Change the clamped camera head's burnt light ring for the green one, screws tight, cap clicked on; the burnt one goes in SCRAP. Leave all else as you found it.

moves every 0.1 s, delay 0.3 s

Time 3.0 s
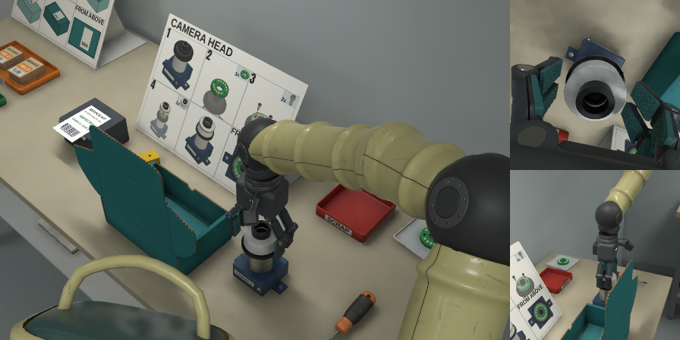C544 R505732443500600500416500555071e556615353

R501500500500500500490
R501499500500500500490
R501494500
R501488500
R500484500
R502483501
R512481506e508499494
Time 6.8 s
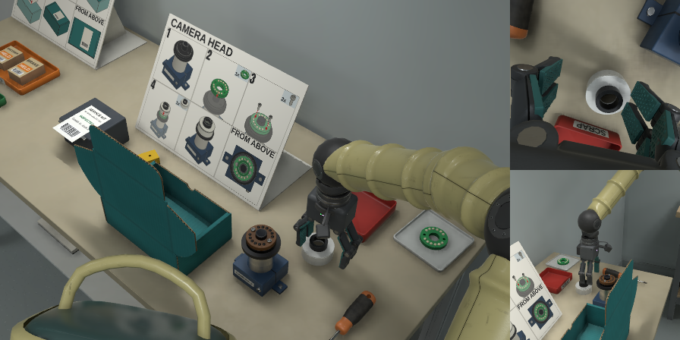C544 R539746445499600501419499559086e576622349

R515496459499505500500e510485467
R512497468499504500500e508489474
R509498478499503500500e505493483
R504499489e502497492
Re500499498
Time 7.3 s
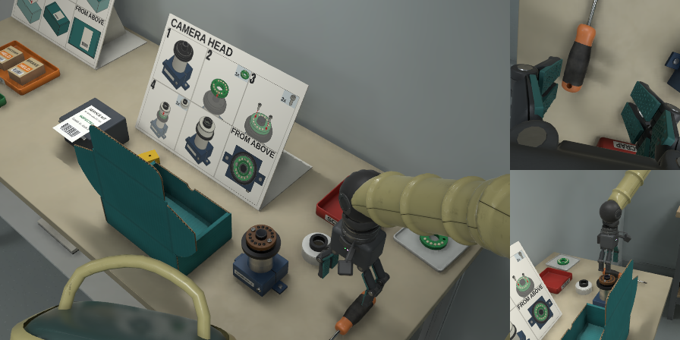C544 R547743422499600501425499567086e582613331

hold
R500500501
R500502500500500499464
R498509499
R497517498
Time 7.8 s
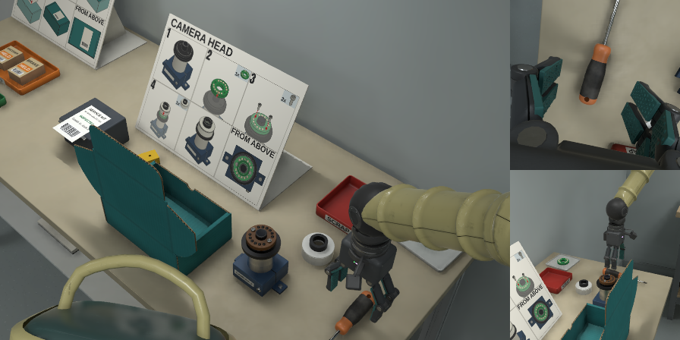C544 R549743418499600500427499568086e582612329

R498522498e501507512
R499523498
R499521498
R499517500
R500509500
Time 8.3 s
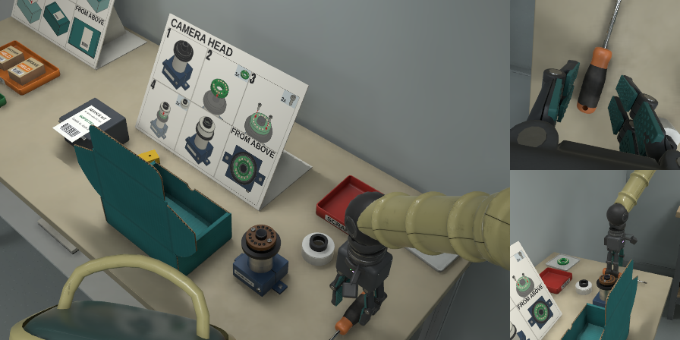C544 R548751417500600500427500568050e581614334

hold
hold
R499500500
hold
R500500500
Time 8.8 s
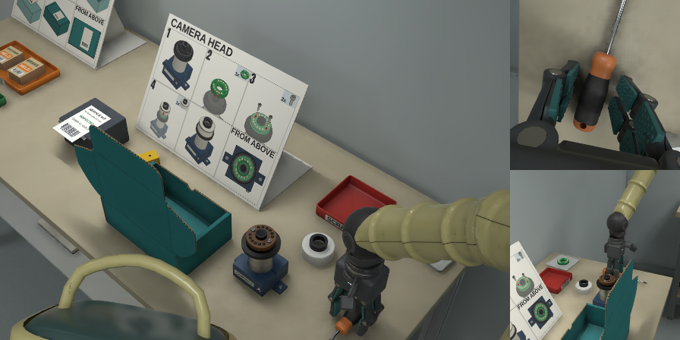C544 R548756417500600500427500568050e580615337

R500499500500500500460
R500500500500500500460
R500500500500500500460
R500500500500500500490
R500495500500499500490
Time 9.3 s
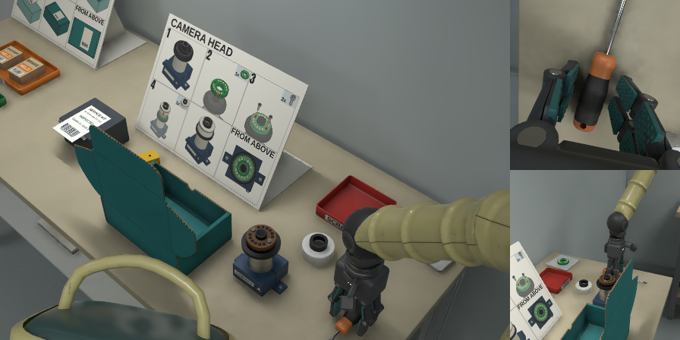C544 R548756417500600500427500568046e580615337

R499485500500496500490
R497481500500487500500e513501488
R494486500500472500500e522510492
R493494502499461500500e527517497
R492497502499456501500e528521500
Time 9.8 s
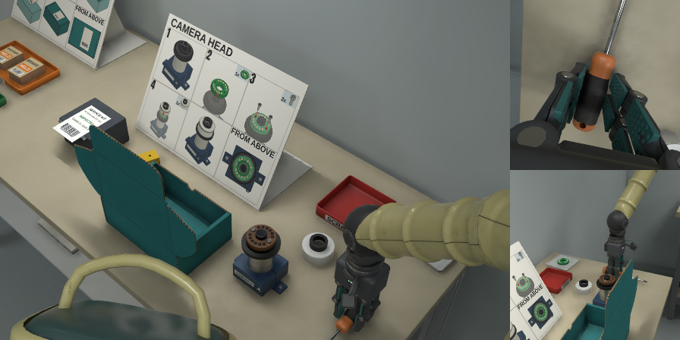C544 R548753417500600500423500564032e583615334

R491498502499454501500e527522501
R491499501500453500500e525522502
R492500501500454500500e523522503
R492499501500454500500e521522504
R491500501500454500500e519522505
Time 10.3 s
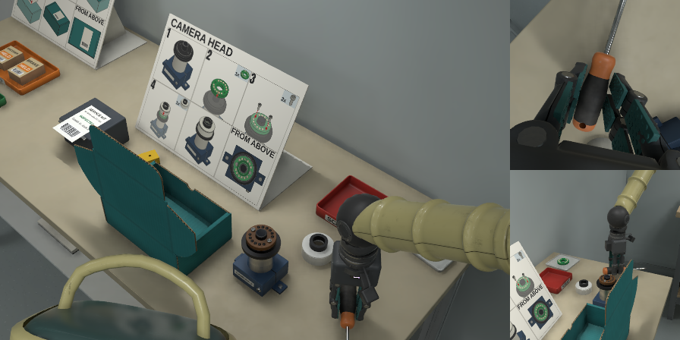C544 R544749418500600500400500493032e596625334

R491500501499454500500e517522506
R491501502499453501500e515522506
R492501502500453501500e514521506
R492501501500454500500e513521506
R491501501500454500500e511520507
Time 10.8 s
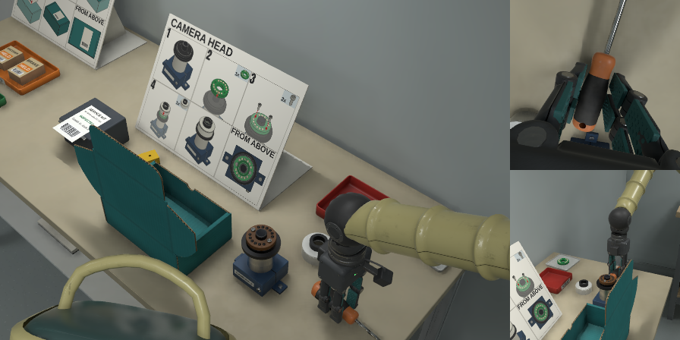C544 R539749418500600499441500419032e606637337

R491503501500454500500e509520508
R492504501500455500500e508519508
R493507501500463500500e506517508
R495511501500475500500
R497513500500487500500
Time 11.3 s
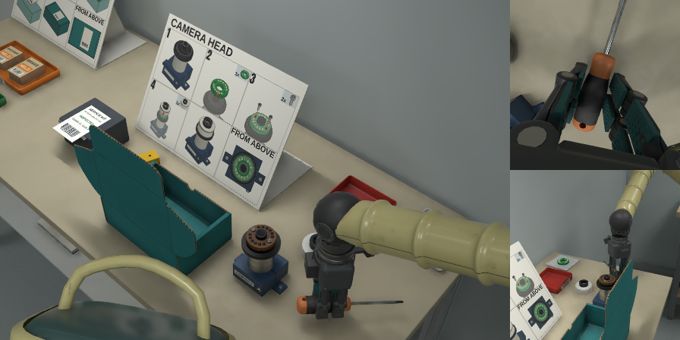C544 R535750419500600500524500403032e612648340

R499512500
R500508500
R500504500500500500500
hold
hold
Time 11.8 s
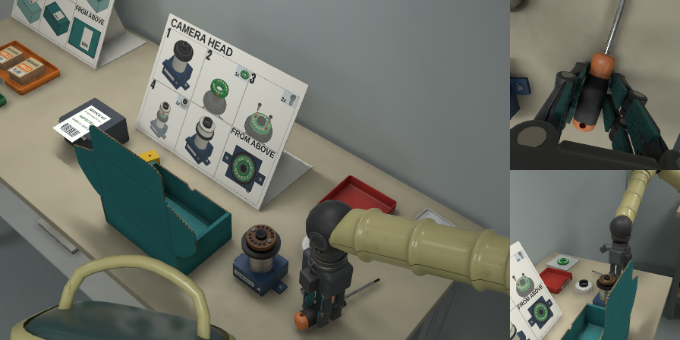C544 R533756419500600500553500415032e613653343

R500502500500500500526
hold
hold
hold
hold
hold
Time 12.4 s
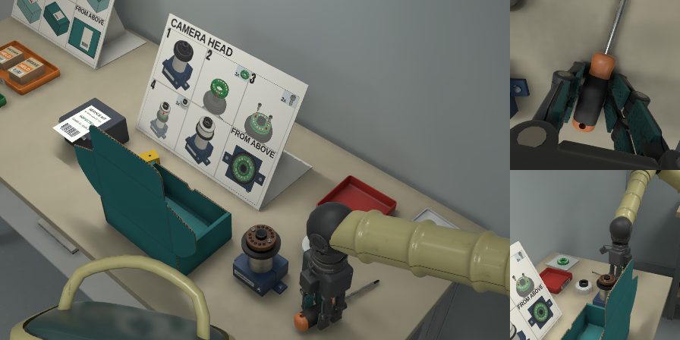C544 R534757419500600500553500415057e613653344

R500498500502500497500
R499495499505500491500e487483502
R498491499510500484500e474469505
R498489499514500478500e460457508
R498489499516500475500e448453512
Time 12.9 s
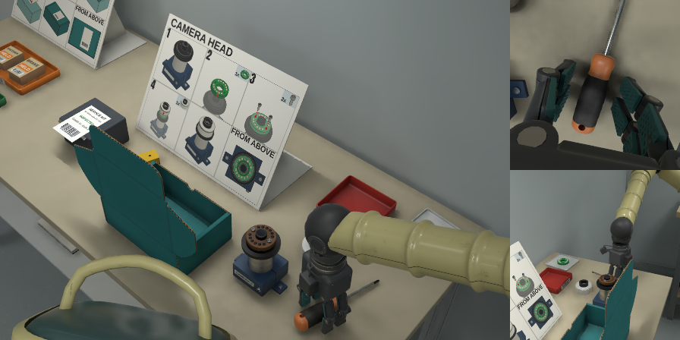C544 R534756419506600503553500415059e610650344

R497490498517500473500e439456517
R497492498517500473500e433463522
R497495498517500473500e427471527
R497498498517500473500e423480531
R496499498517500473500
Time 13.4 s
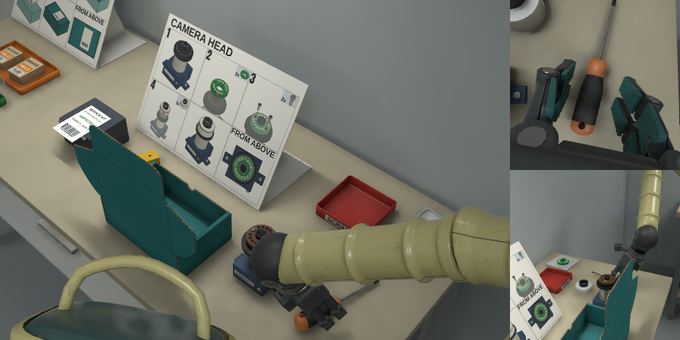C544 R532751419547583530553500415059e583628351

R496499498517500473500e419500535
R496500498516500474500e420510535
R496501498514500477500e434518533
R497501498511500482500e463524528
R498501499507500488500e487522521
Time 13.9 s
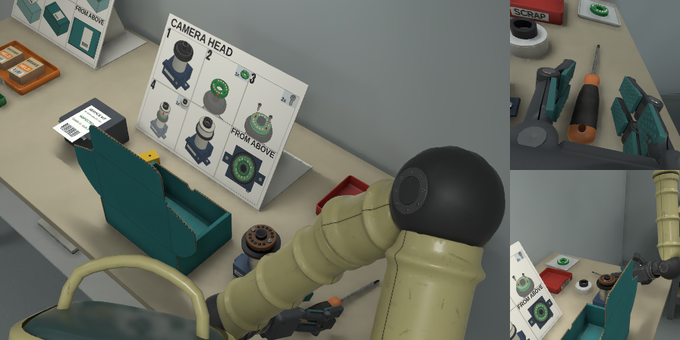C544 R531750418578540549553500415059e543624368

R500501500504500495500
hold
hold
hold
R500503501
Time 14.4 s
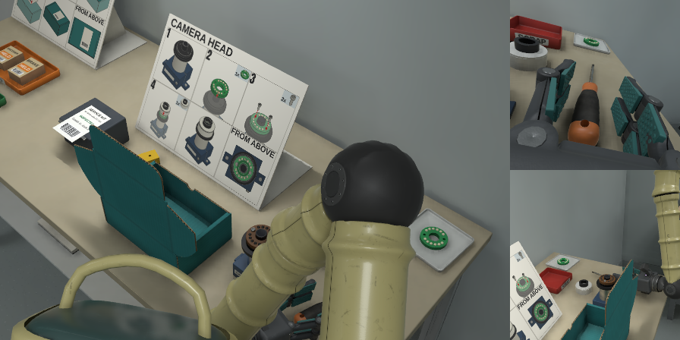C544 R530751417583519553554500416059e533632377

R500505501
R500507501e506510506
R500507500e512512508
R501504500e509508505
R500501500e503503502
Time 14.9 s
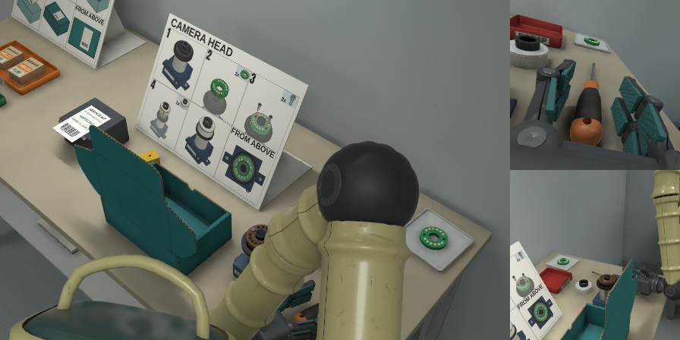C544 R530752418583519553553500415059e533633378

hold
hold
R500500500500500500460
R500500500500500499460
R500500500500500500460
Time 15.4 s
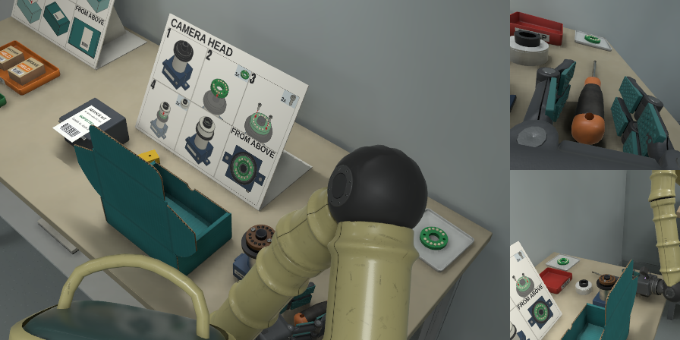C544 R530754418583519552553500415059e536636380

R500500500500500500460
R500500500500500500490
R500500500500500500490
R500498500500500500490
R500488500
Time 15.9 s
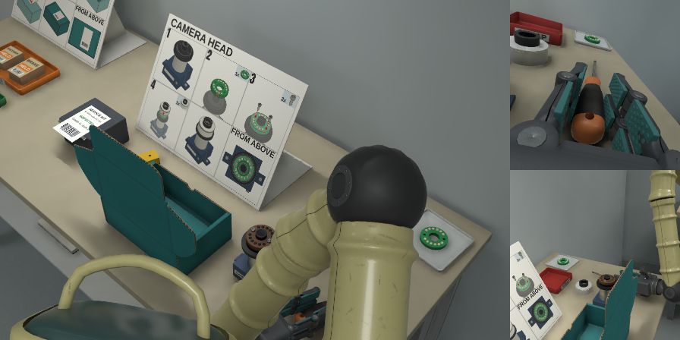C544 R530754418583519552553500415032e536636380

R499476500499500501500e509481483
R498468502497500504500e521473474
R498464505495501508500e532469466
R497457508492504514500e544468458
R496451509490509518500e551473455
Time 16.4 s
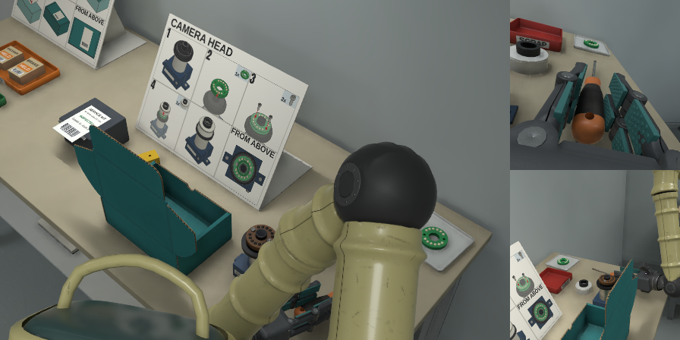C544 R530745418582522552553500415032e540629373

R495451510491518521500e544485465
R495457510492528522500e532497481
R494464510494535522500e513499492
R494470509497539521500e496494495
R494472509501541520500e498497497
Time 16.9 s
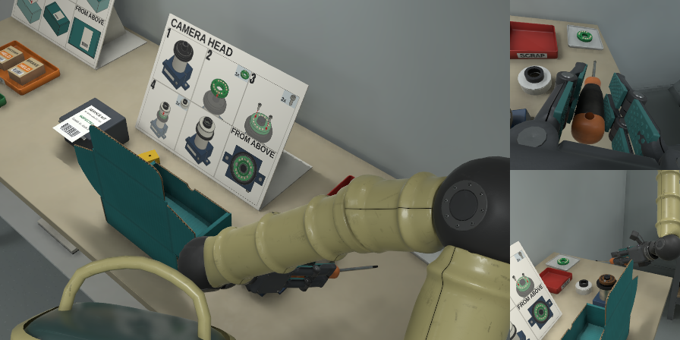C544 R528721422579556525530501404032e562619355

R493473509503541519500e509504499
R495475509506541519500e516505497
R495475509509541518500e519502492
R493474509512541516500e519498486
R494474510514542515500e517494480
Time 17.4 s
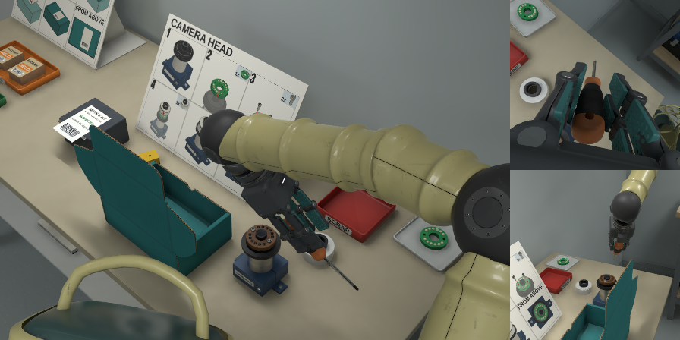C544 R525706427550583477457500410032e566618352

R495474511517542513500e514489474
R495473511518542510500e516489472
R494473511518543506500e509486471
R495475512517544503500e495479470
R495479513513546500500e479475475
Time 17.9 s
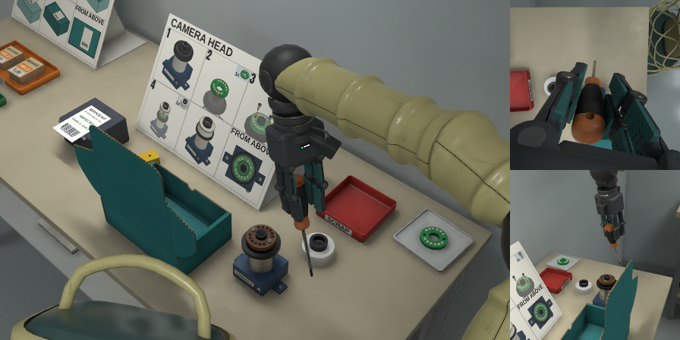C544 R521692432507598481406500465032e574614341

R494484512509549499500e467475483
R494492513504550499500e461478491
R495496512502547499500e460483497
R497499510501537499500e468488499
R498500506500526499500e477493500
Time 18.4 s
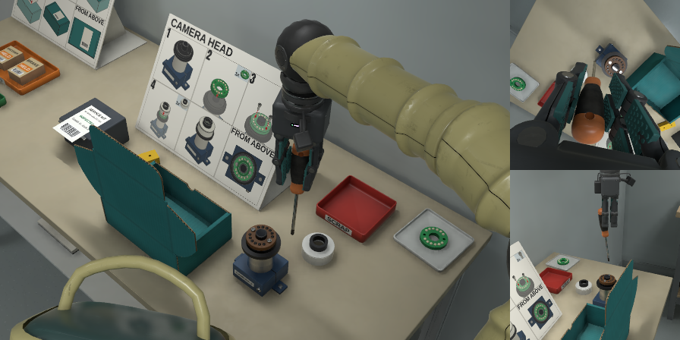C544 R518682439499600500413499549032e563603330

R499499503500514500500e487496500
hold
hold
hold
R491504503
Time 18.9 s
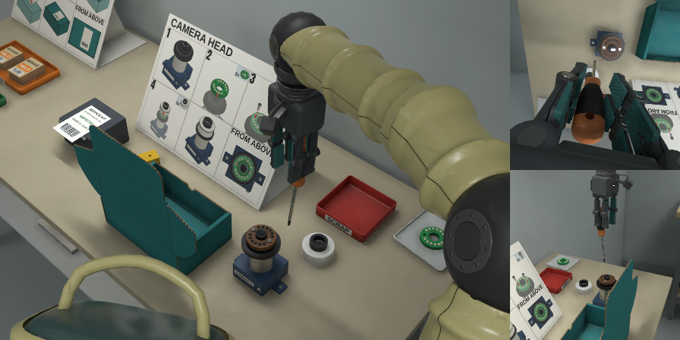C544 R517682442500600500440500580032e552599330

R481507506500499500500
R472510509
R468511510500499500500e483504516
R471511509500498500500e486505516
R479511507
